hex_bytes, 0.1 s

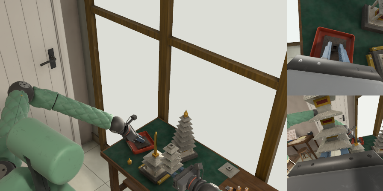R 96 1013 983, -69 0 73, 73 0 69, 25. L -23 1273 1443, 62 73 28, 42 0 -91, 23. Camera 1314, 0 56 83, 100 1 0

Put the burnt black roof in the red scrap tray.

800800801801800800DB77E17F981480080080094C
